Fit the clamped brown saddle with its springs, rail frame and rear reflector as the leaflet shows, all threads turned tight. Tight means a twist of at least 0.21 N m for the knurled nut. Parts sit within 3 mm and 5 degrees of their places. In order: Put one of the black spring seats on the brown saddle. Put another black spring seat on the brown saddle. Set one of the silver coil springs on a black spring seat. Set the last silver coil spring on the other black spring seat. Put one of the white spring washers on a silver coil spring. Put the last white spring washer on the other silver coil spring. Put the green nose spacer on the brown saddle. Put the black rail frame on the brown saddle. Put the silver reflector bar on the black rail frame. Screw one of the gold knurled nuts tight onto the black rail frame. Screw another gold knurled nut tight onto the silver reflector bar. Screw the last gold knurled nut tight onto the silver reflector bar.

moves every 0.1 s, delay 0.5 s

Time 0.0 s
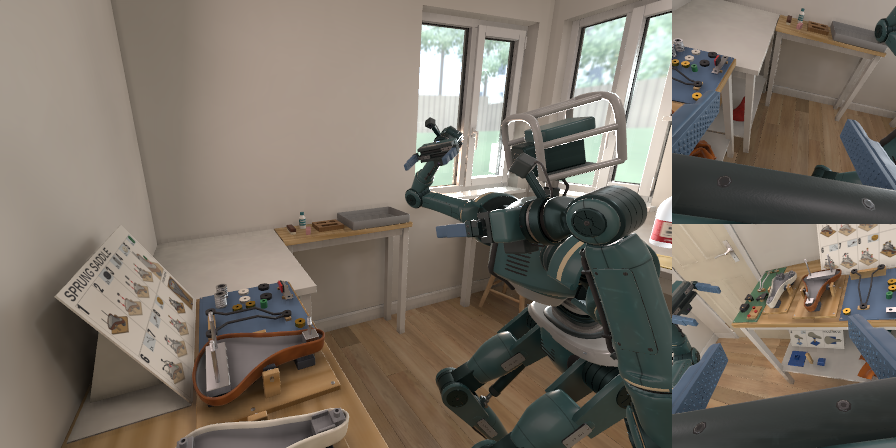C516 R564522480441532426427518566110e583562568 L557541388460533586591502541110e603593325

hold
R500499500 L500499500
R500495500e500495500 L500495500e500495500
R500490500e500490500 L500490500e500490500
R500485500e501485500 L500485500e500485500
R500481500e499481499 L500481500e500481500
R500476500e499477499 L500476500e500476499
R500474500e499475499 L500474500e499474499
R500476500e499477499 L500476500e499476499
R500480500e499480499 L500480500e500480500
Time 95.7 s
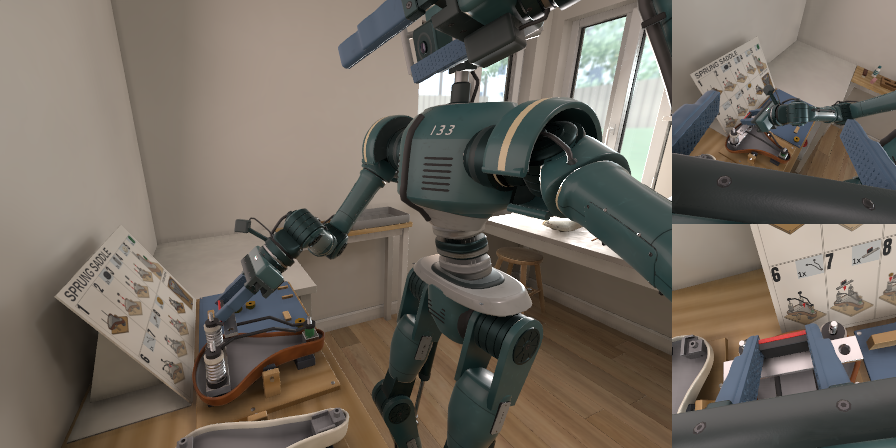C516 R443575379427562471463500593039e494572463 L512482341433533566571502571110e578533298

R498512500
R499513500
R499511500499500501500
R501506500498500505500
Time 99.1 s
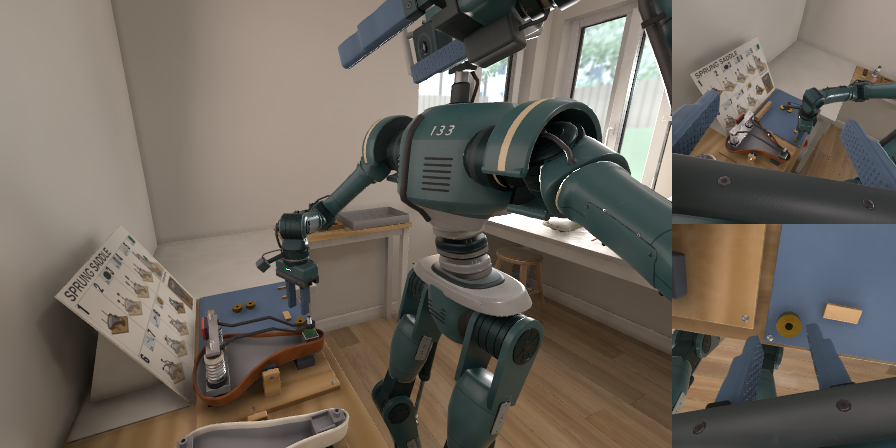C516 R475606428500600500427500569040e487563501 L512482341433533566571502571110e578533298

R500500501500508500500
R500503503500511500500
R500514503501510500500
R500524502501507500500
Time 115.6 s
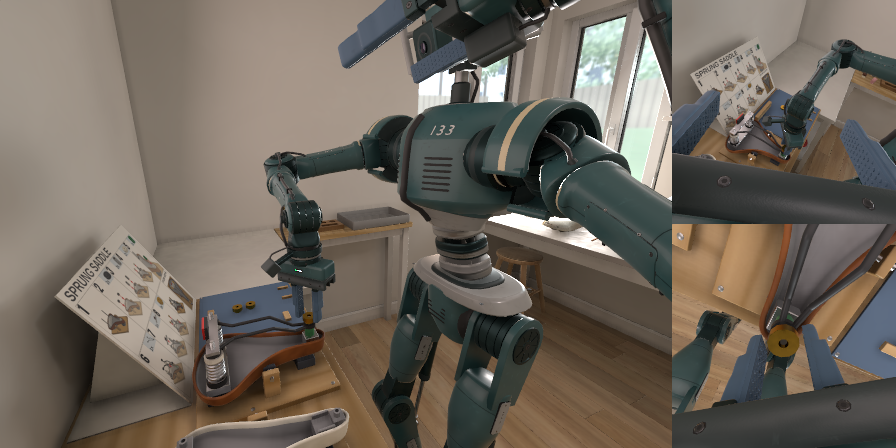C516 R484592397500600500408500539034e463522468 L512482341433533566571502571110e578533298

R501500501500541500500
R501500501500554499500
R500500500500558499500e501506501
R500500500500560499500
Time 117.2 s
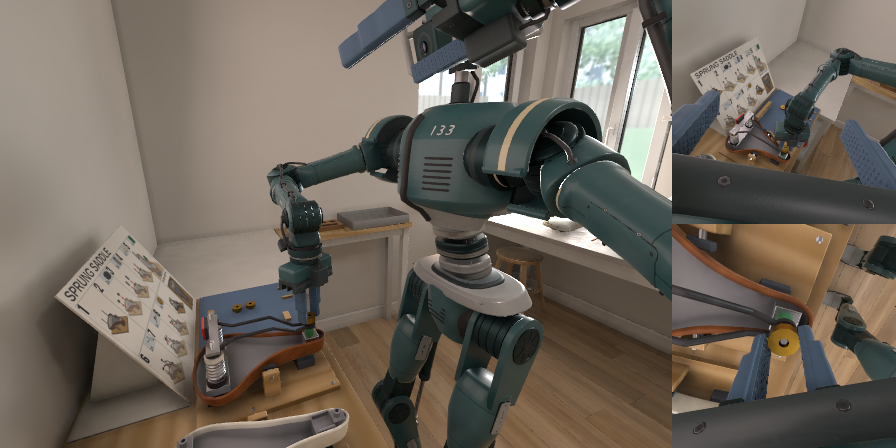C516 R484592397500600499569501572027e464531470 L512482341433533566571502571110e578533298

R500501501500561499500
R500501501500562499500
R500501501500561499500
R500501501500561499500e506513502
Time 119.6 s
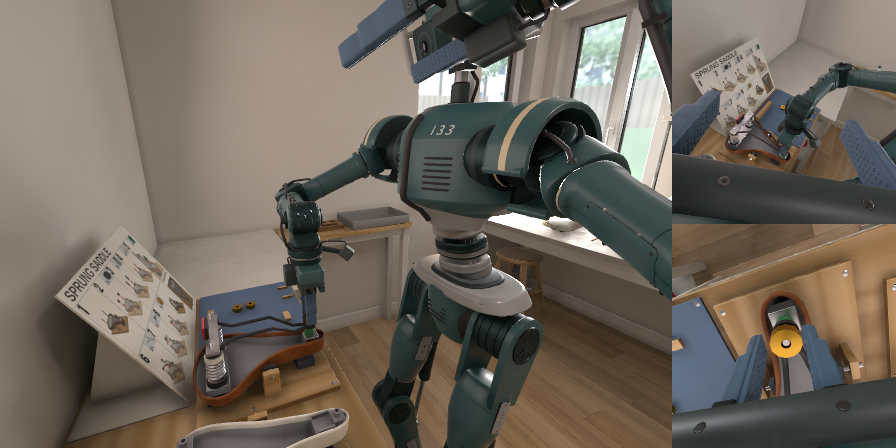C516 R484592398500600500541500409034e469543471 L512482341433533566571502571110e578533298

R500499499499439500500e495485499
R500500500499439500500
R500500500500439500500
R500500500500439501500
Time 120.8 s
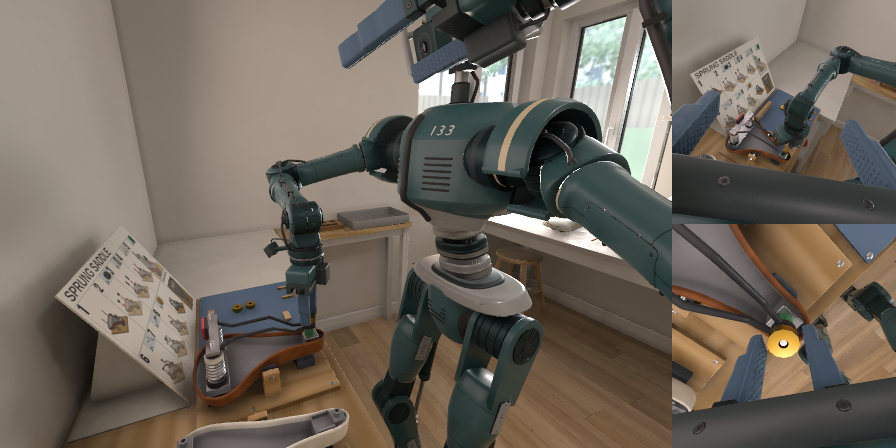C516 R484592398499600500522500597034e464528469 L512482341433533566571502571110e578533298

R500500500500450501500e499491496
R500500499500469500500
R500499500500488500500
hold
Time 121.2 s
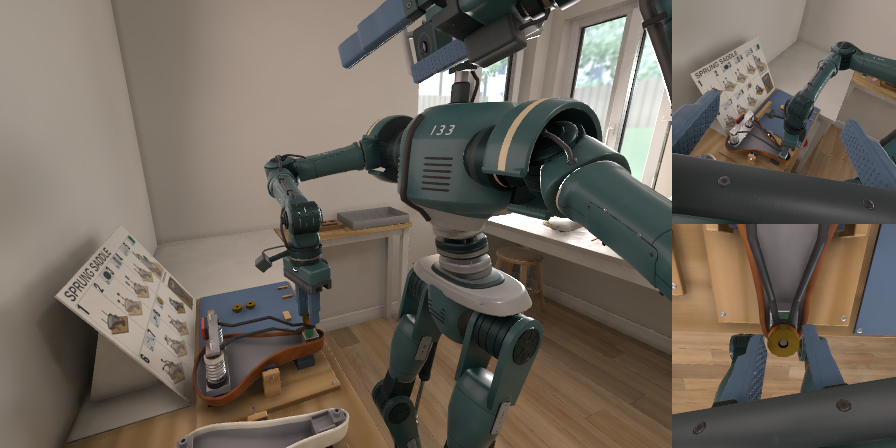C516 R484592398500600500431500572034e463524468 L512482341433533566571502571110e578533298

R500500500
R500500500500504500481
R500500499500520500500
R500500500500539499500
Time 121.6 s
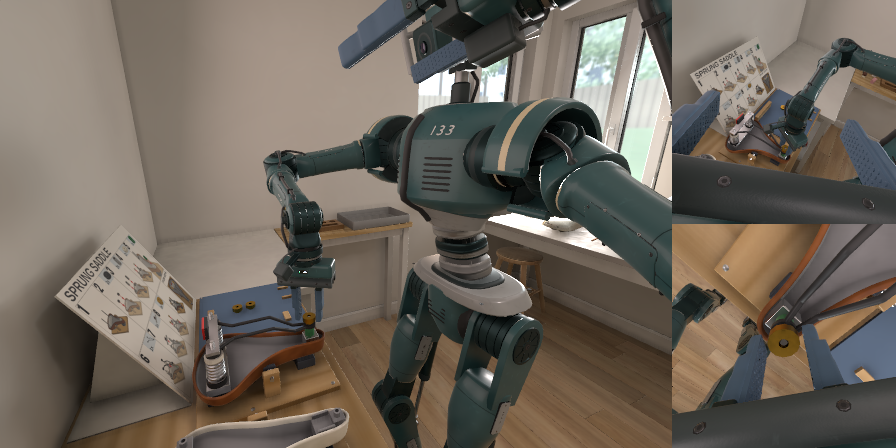C516 R484592397500600500401500514034e463521468 L512482341433533566571502571110e578533298

R500500500500553499500
R500501500500559499500
R500501500500562500500e501506501
R500501500500562499500
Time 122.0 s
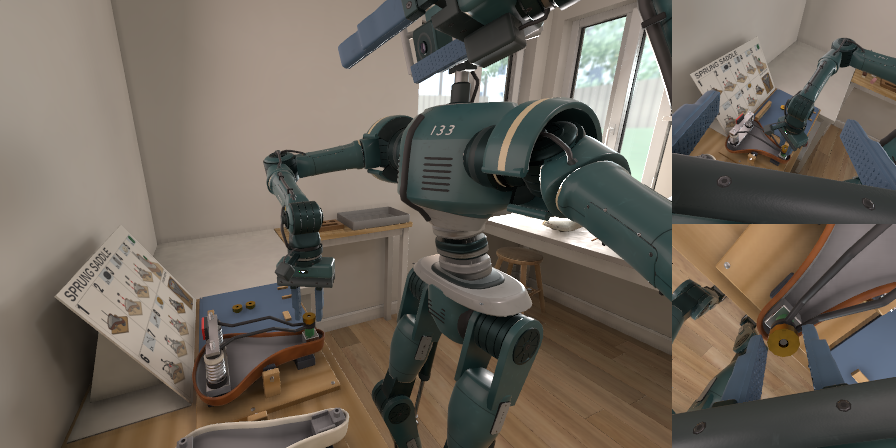C516 R484592398500600500401500513034e463521468 L512482341433533566571502571110e578533298

R500501500500561499500
R500501500500562499500
R500501500500562499500
R500501500501562499500
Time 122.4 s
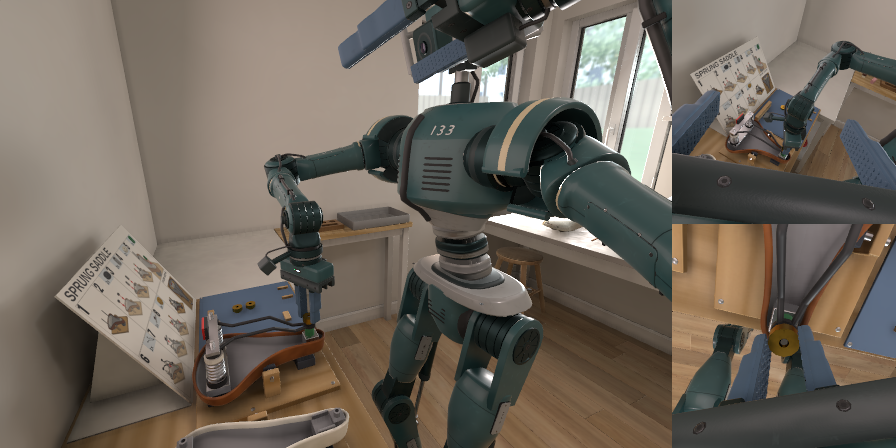C516 R484592398500600500424500565026e463524469 L512482341433533566571502571110e578533298

R500501500501562499500e502509501
R500501500501562499500
R500501500500562499500
R500501500500562499500
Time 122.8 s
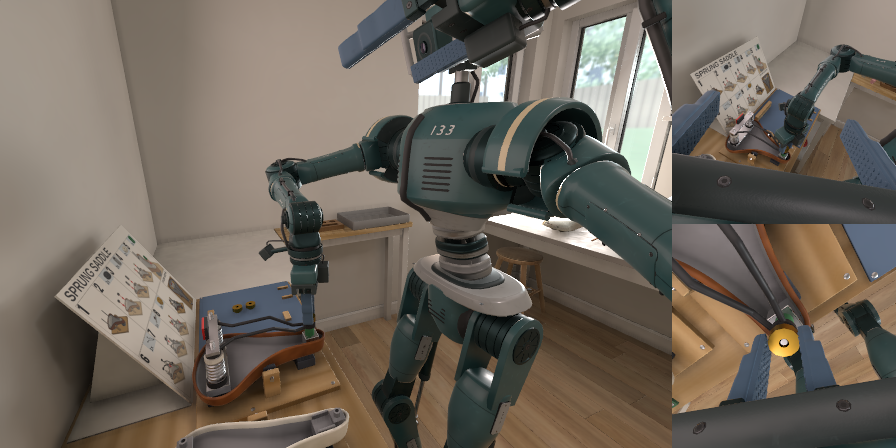C516 R484592397499600500513500599026e464528469 L512482341433533566571502571110e578533298

R500501500500562499500
R500501500501562499500e504511501
R500501500500561499500
R500501501500561499500
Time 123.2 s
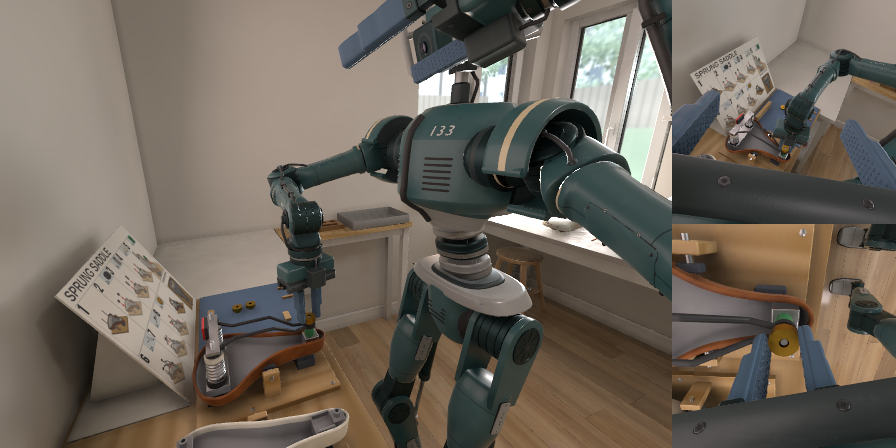C516 R484592397499600500578501562026e465532470 L512482341433533566571502571110e578533298

R500501501500562499500
R500501501500561499500
R500501501500558499500e505511501
R500502501500551499500
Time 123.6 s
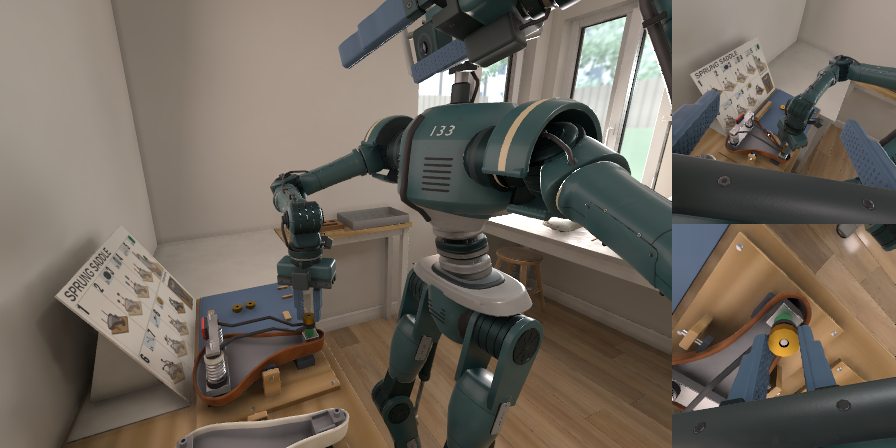C516 R484592397499600500598501479026e466537470 L512482341433533566571502571110e578533297

R499502501500532499500
R499501501500512500510
R499501501500502500508
hold
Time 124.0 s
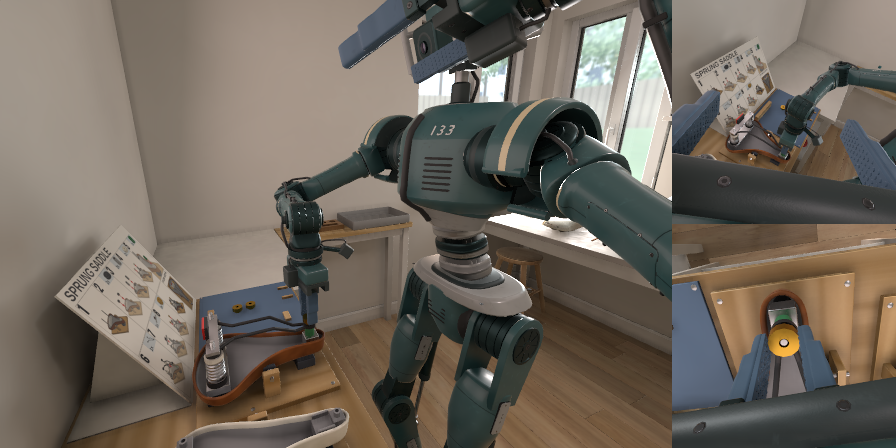C516 R484592397499600500537500407026e469543470 L512482341433533566571502571110e578533298

hold
hold
hold
R500500500500480500500
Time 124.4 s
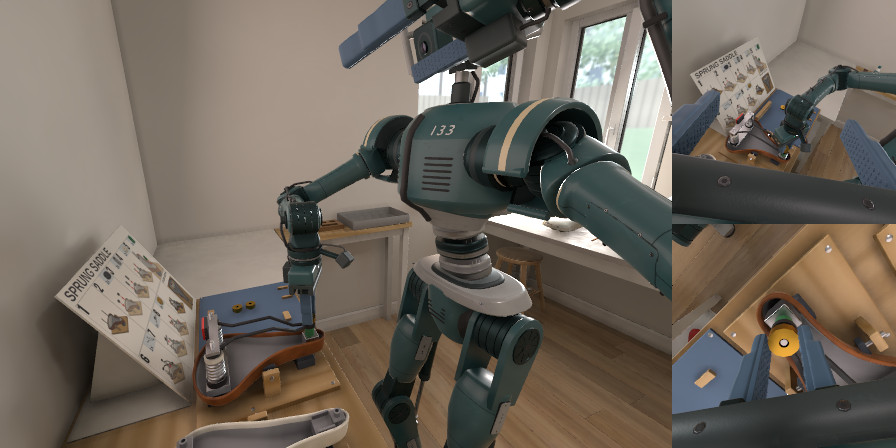C516 R484592397500600500489500401027e470546471 L512482341433532566571502571110e578533298

R500500500500459500500
R500500500500446500500
R500500500500442500500
R500500500499440500500e493484500
R500499500499439500500
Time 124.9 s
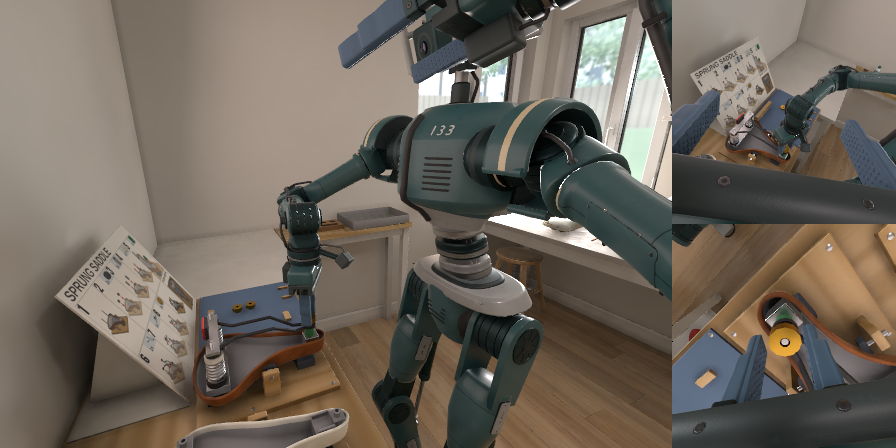C516 R484592397500600500489500401034e470546471 L512482341433533566571502571110e578533298

R500499500499439500500
R500500499500439501500
R500500500500439501500
R501499499500440500500
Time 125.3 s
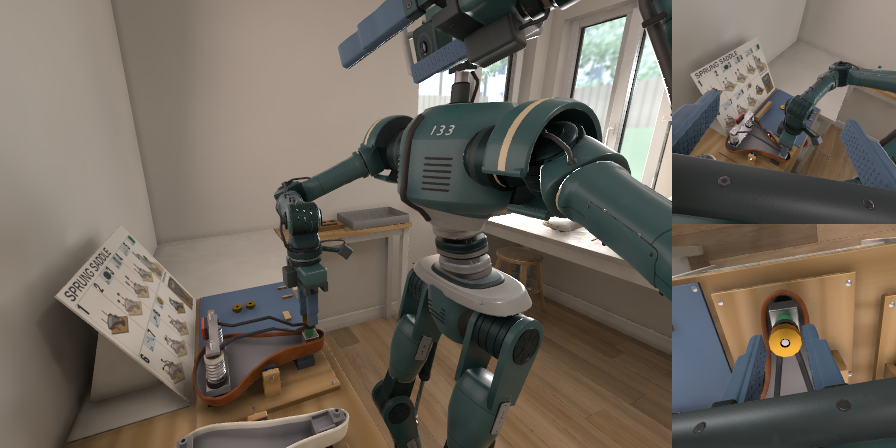C516 R484592397500600500555500416034e468542471 L512482341433533566571502571110e578533298

R500500500500440500500e496486499
R500500499499440500500
R500500500499439500500
R500500500500439500500
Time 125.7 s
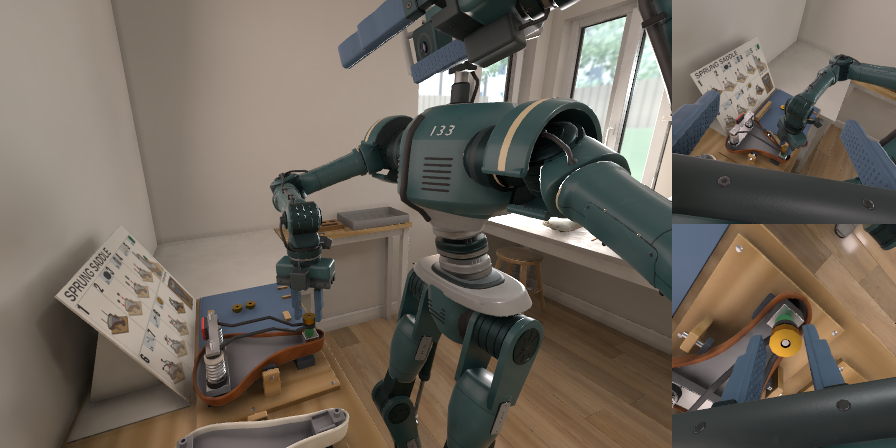C516 R484592398500600500599500488034e466536470 L512482341433533566571502571110e578533297

R500499500500439501500
R500499500500439501500
R500500500499439500500e497487499
R500500500499440500500
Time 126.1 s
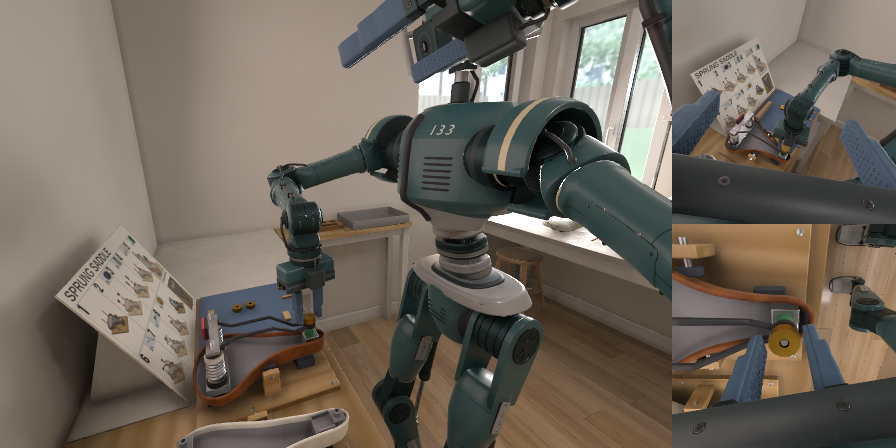C516 R484592397500600500580500560034e464531470 L512482341433533566571502571110e578533298

R500500500500443501500
R501499500500451501500
R500500500500469500500
R499500500500488500481
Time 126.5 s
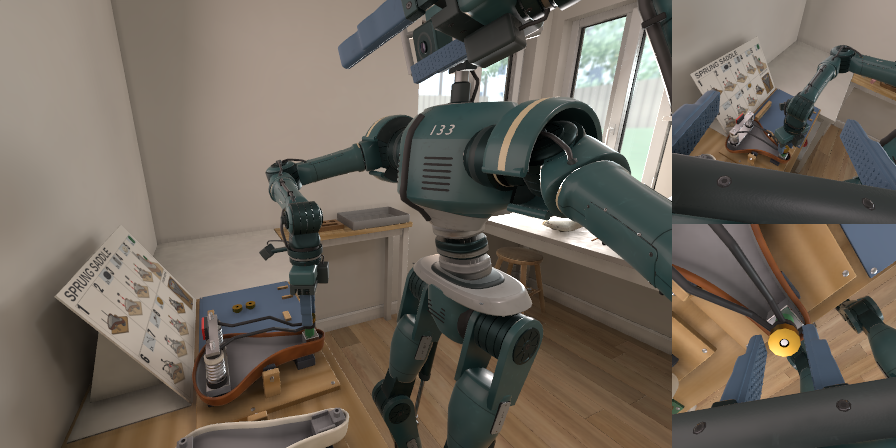C516 R484592397500600500495500600034e464527469 L512482341433533566571502571110e578533298

hold
hold
R500500500
R500500500500503500500
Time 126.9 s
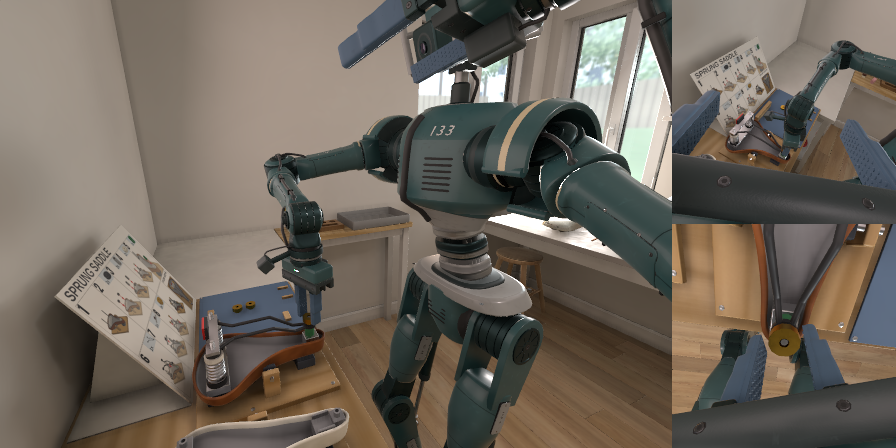C516 R484592397499600500430499572034e463523468 L512482341433533566571502571110e578533298

R500500500500519500500
R500500500500537500500
R500500500500550499500
R500500500500555499500
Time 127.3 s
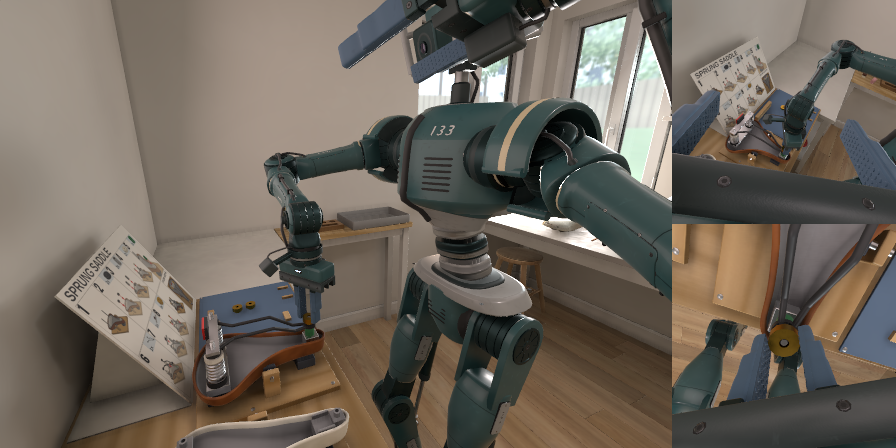C516 R484592397500600500418500558027e463523468 L512482341433533566571502571110e578533297

R500500500500557499500e501506502
R500500500500558500500
R500500500500558499500
R500500500500557499500
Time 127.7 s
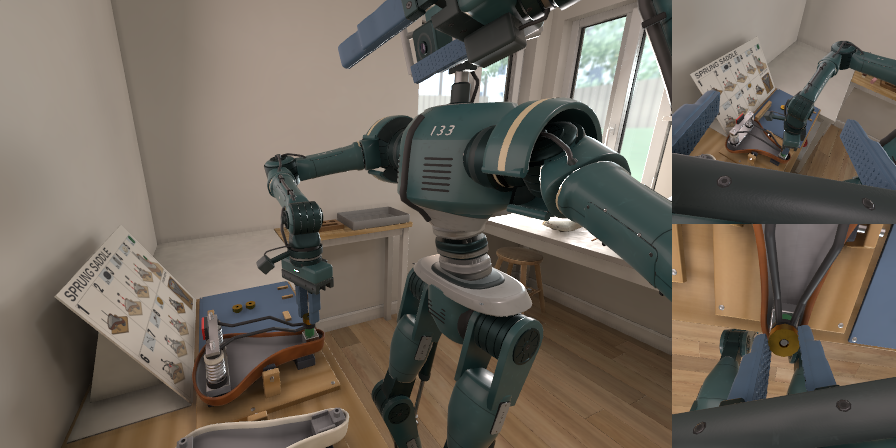C516 R484592397499600500430500571026e463524468 L512482341433533566571502571110e578533298

R500500500500557499500
R500500500501558500500
R500500500501558499500e502507501
R500500500500557499500
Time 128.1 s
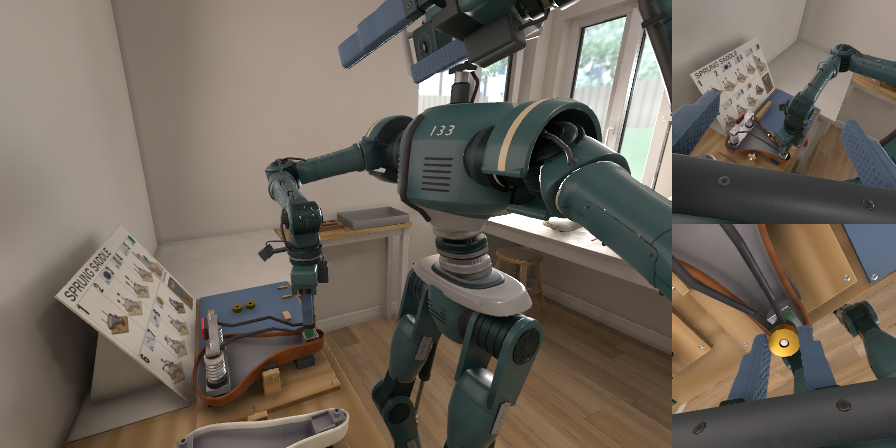C516 R484592397499600500510500599026e464527469 L512482341433533566571502571110e578533298

R500501500500557499500
R500501500501558499500
R500501500501558499500
R500501500500558499500
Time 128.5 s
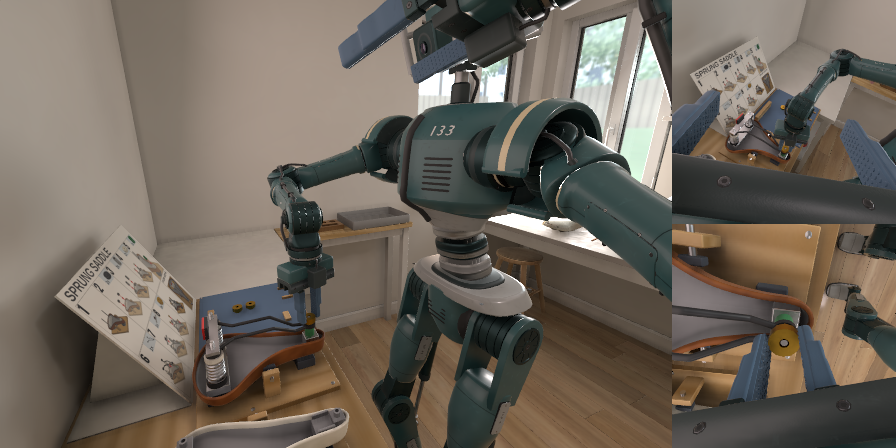C516 R484592398499600500580501560026e465532470 L512482341433533566571502571110e578533297

R499501500500557499500
R499501500500557499500e505512501
R499501500500557500500
R499501501500555500500
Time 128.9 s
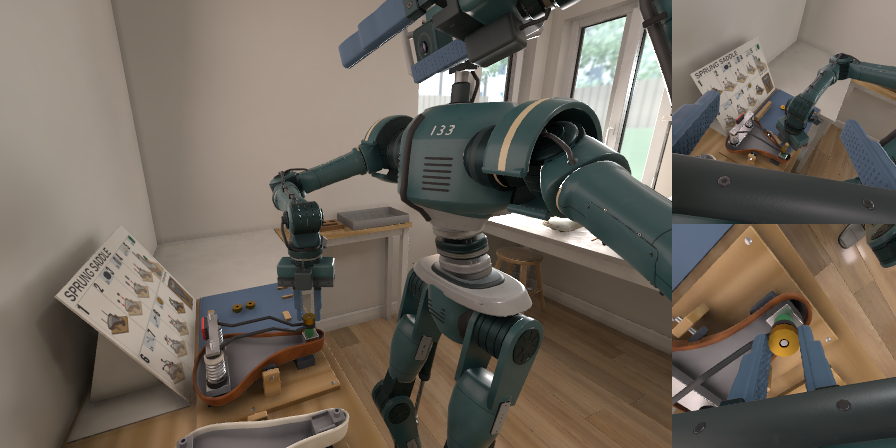C516 R484592397499600500599501483026e466536470 L512482341433533566571502571110e578533298

R499501501500544500500
R499501501500530500500e502505501
R499501501500516500500
hold
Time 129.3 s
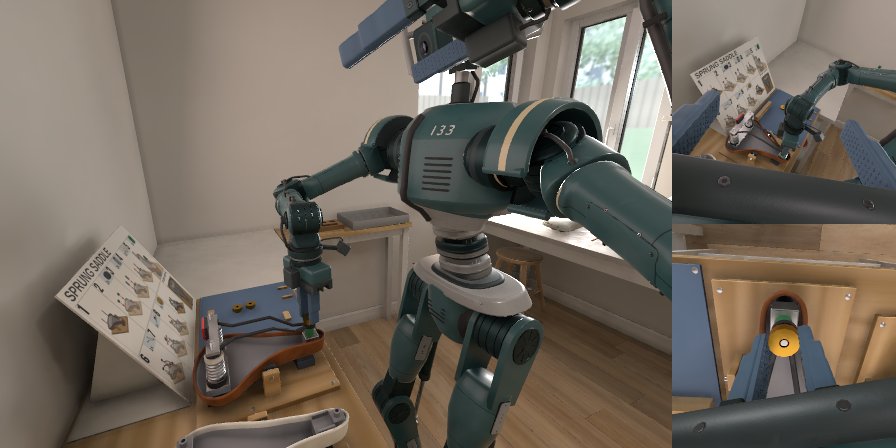C516 R484592397500600500563500422026e468541470 L512482341433533566571502571110e578533298

hold
R499501501500501500510
R499501501500501500505
R500501500500500500500
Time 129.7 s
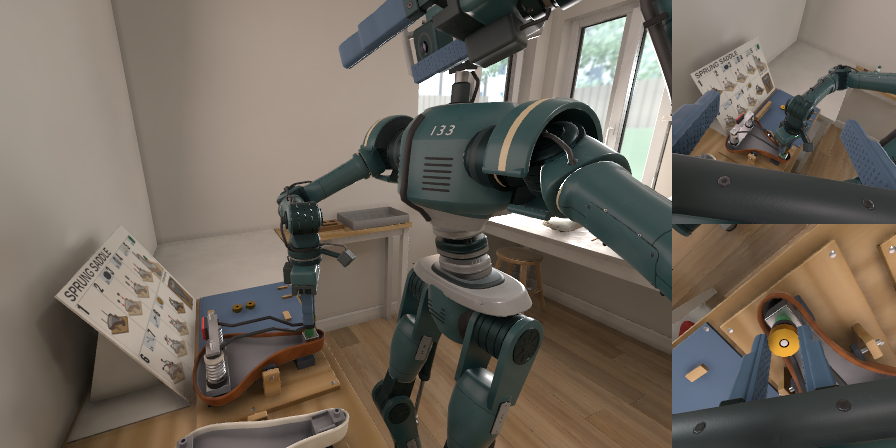C516 R484592397500600500499500400026e470546471 L512482341433532566571502571110e578533297

R501500500
R500499500
R498497503
R494494506
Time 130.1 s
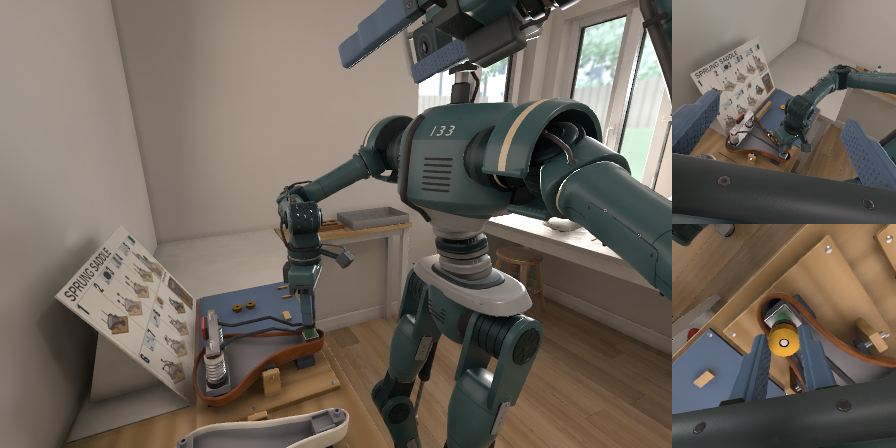C516 R484592397500600500490500400026e470546471 L512482341433532566571502571110e578533297

R485495515500496500500
R475498526501493500508
R468504535501488500500
R463507537500484500500
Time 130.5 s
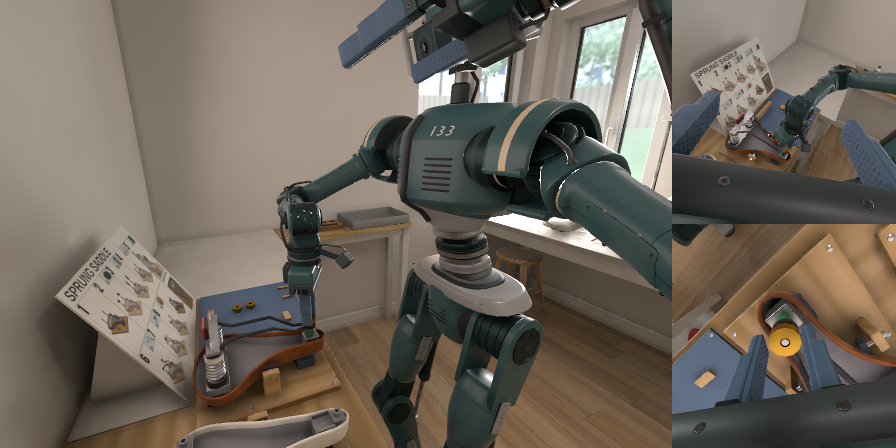C516 R484592397500600500490500401031e470546471 L512482341433533566571502571110e578533297

R462509537500482500500
R462510538500482501500
R461512538500482501500e504489533
R461513539500482500500e504488529
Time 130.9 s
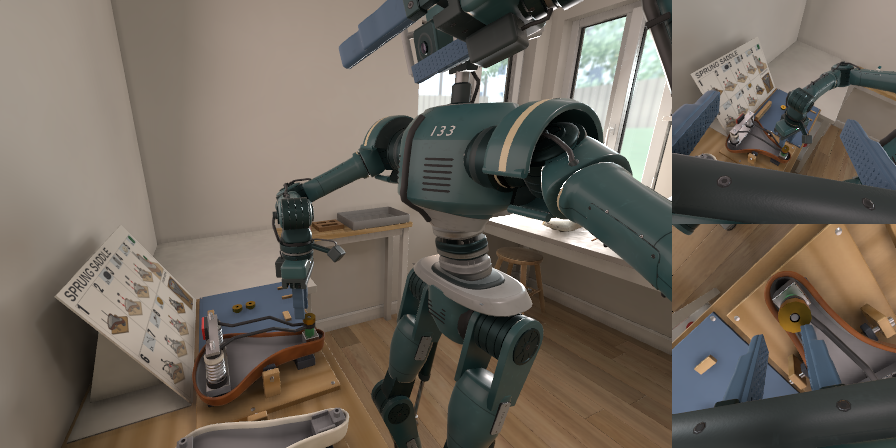C516 R478591403500600500495500400032e469544477 L512482341433532566571502571110e578533297

R462513538500482500500
R462514538500482500500
R463514537500482501500
R464513536500482501500
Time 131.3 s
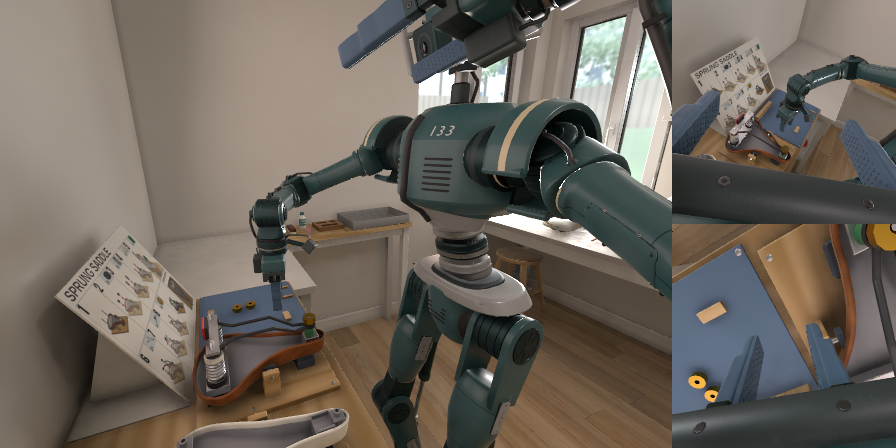C516 R465594416500600500516500401040e469540493 L512482341433532566571502571110e578533297

R470511530500482501500
R476509524500482500500
R482508518500485500500
R486506515500489501500
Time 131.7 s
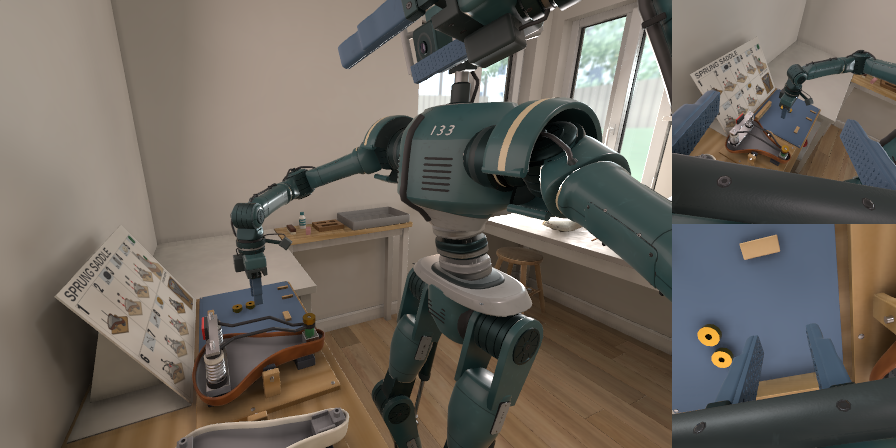C516 R446600433501600500543500410040e471536503 L512482341433533566571502571110e578533298

R492503508
R497501503
hold
hold
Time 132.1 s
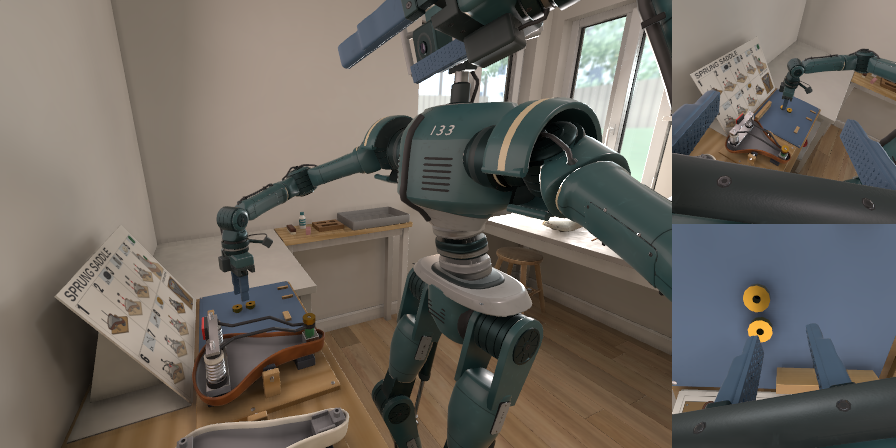C516 R433605445500600500565499424040e472535508 L512482341433533566571502571110e578533298

R500500500500498500500
R500499500500496500500
R499499499501494500500
R499499499501491500500
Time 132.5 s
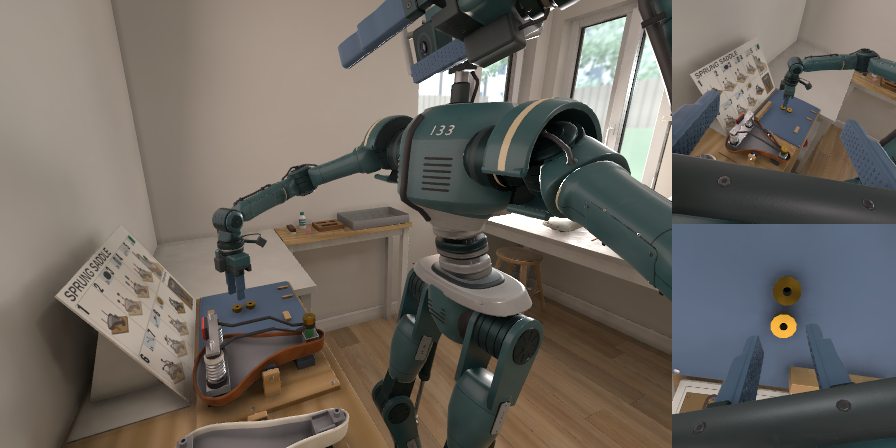C516 R429606449500600499572500430040e472535509 L512482341433533566571502571110e578533298

R499503499500487500500
R499508500500486500500
R500517500500490500500
R500524500500494500500e500506494
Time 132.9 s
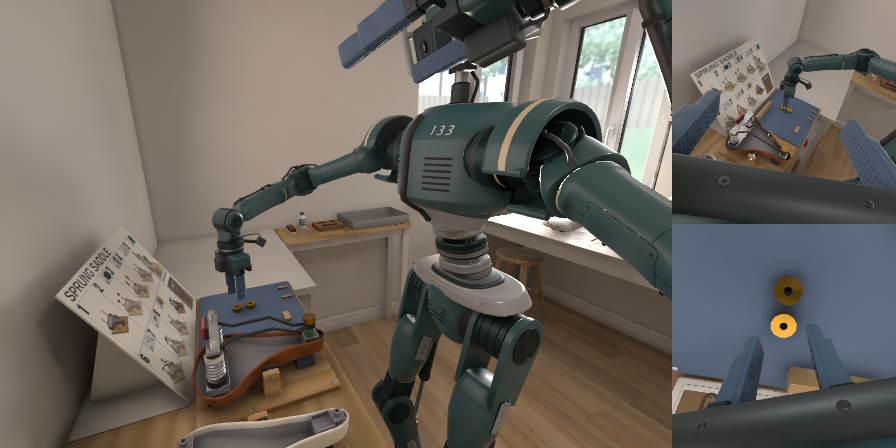C516 R429606449500600500574500432040e472535509 L512482341433533566571502571110e578533298

R500522500
R500515500
hold
R500502500
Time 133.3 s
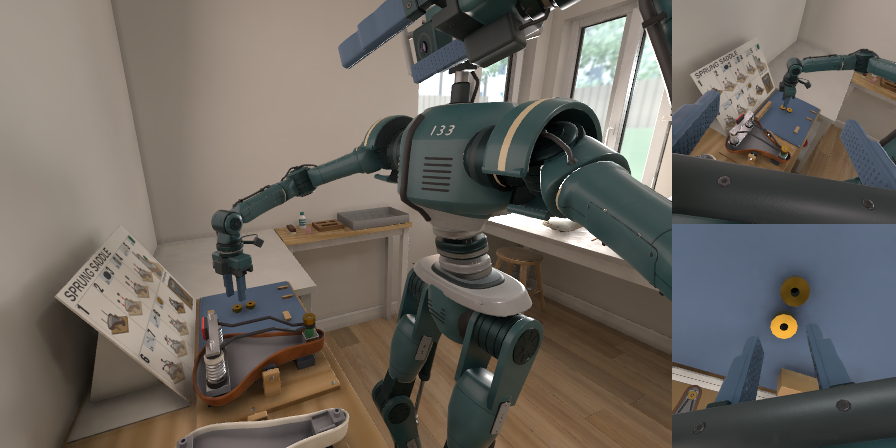C516 R428608449500600500585500447040e472536508 L512482341433533566571502571110e578533298

R500500500
R500500500500500500475
hold
hold
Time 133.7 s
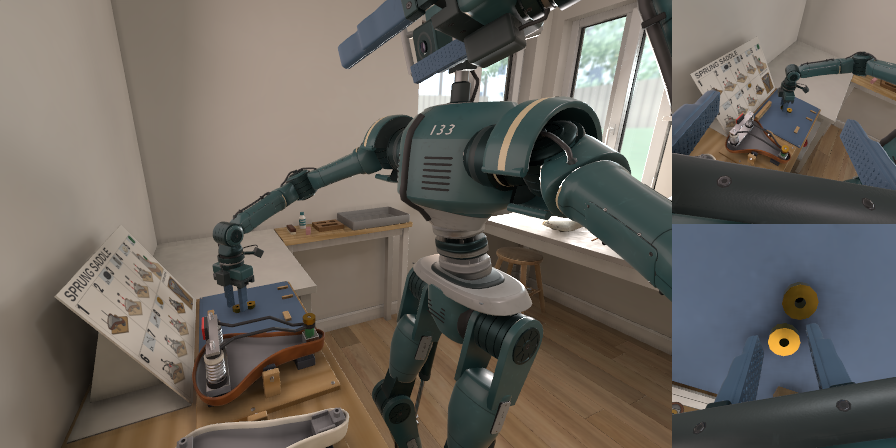C516 R428616449500600500586500450040e472538505 L512482341433533566571502571110e578533298

hold
hold
hold
hold
hold
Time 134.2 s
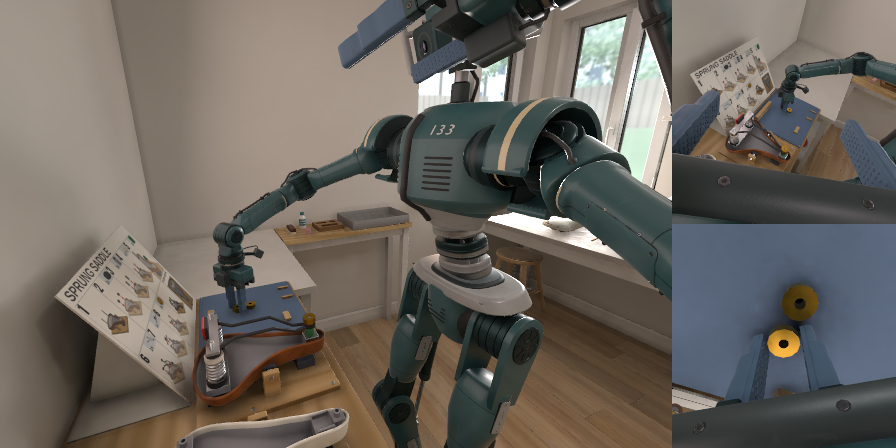C516 R428616449500600500587500450027e472538505 L512482341433533566571502571110e578533298

R500497499
R500492498500499500500
R501484494500491500500
R502478488500480500500
R503473480500467500500
R503471473500458500500
R504470468500453500500
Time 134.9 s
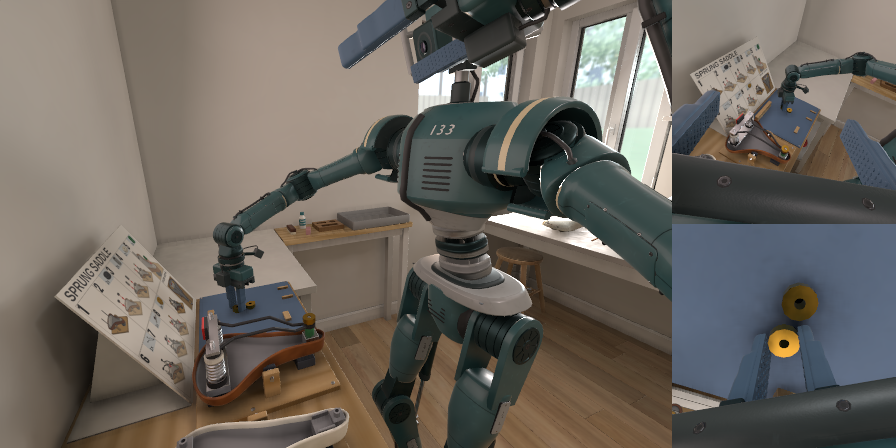C516 R428616449500600500586500450026e472538505 L512482341433533566571502571110e578533298

R505470465500452500500e488485480
R506470463499452500500
R505472463499453500500
R505473462500452500500
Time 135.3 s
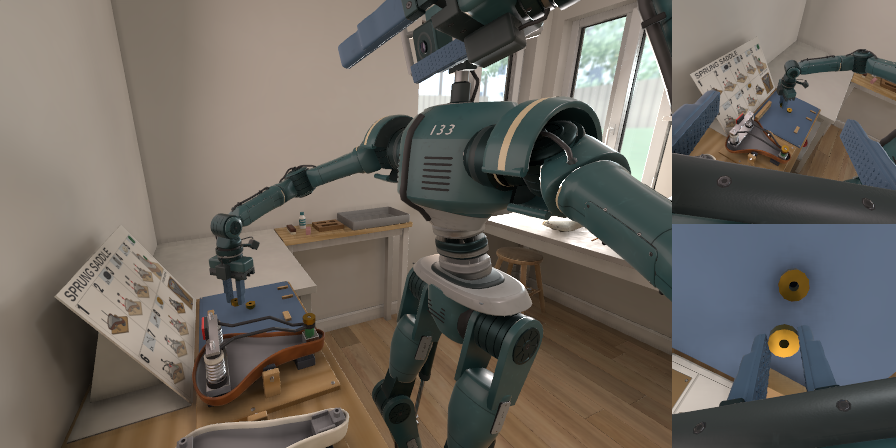C516 R429609445500600500594500467026e471535504 L512482341433533566571502571110e578533298

R506475461500452500500
R506477459499452500500
R506479459499452500500
R506481459499452501500e496487465
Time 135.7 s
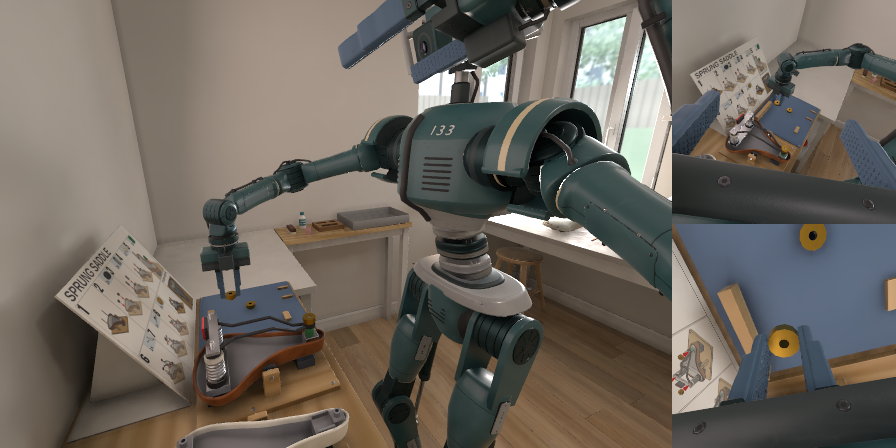C516 R432595430500600500591500541026e466530496 L512482341433533566571502571110e578533298

R506485460499452501500e498487465
R505490465499452501500
R504494471500454500500
R502497480500462501500
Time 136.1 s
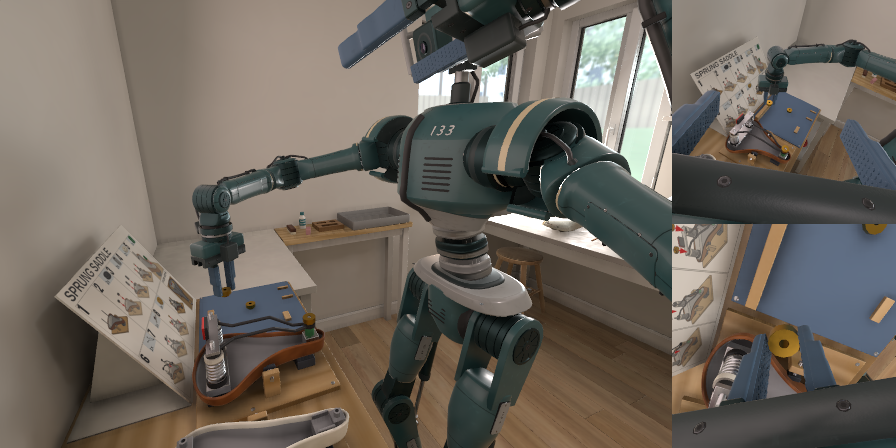C516 R434584414500600500544500590026e463526483 L512482341433533566571502571110e578533297

R502499488499471501500
R501500495499484500500
hold
hold
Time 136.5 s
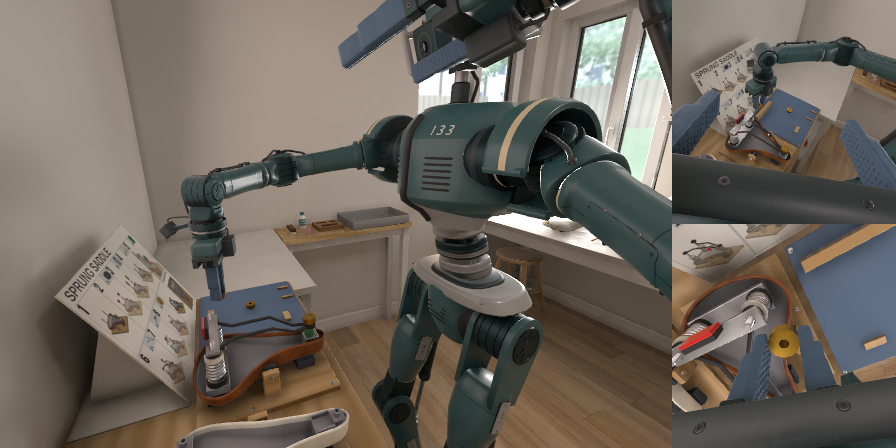C516 R437578398500600500477500597026e463521469 L512482341433533566571502571110e578533298

hold
R497503499
R494506498
R493508498
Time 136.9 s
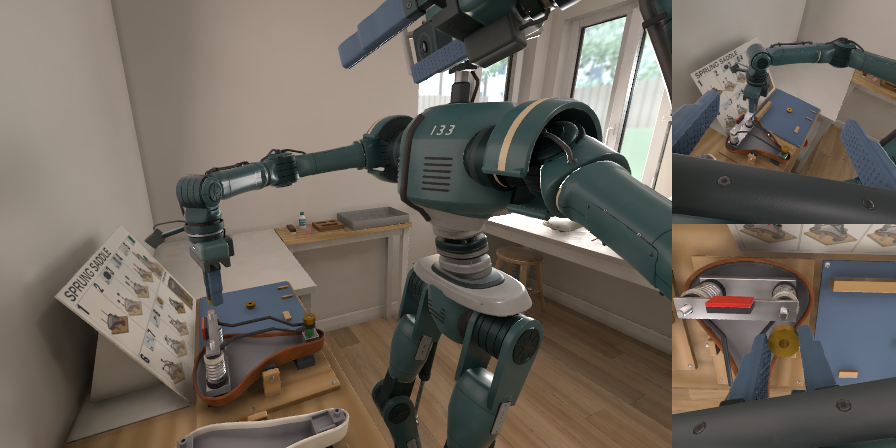C516 R438577392500600500439500579026e463521463 L512482341433533566571502571110e578533298

R494508498
R497507499
R499506499
R500505500
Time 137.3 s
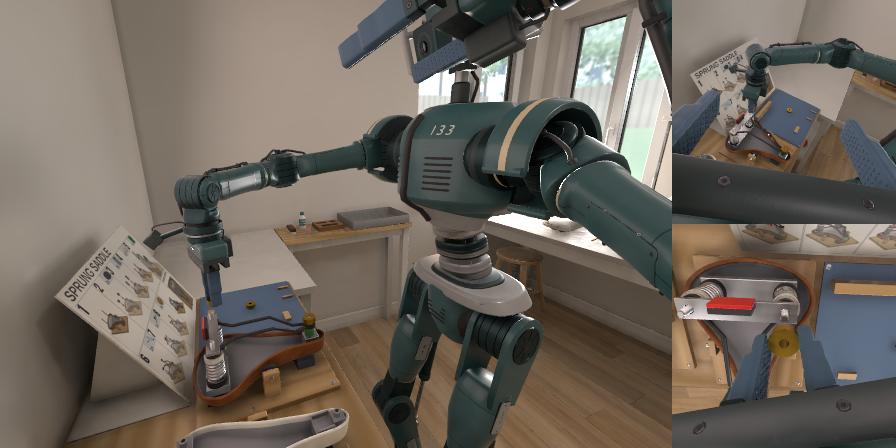C516 R438578392500600500439501579026e463521463 L512482341433533566571502571110e578533298

R500506500
R500506500
R500506500
hold
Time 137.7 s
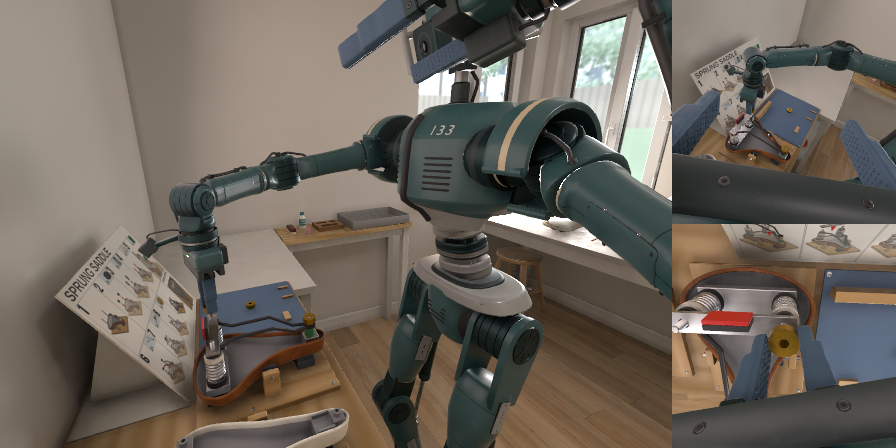C516 R435581391500600500439501579026e464522460 L512482341433533566571502571110e578533298

hold
hold
R500503501501520500500
R500503501501540500500e500500500
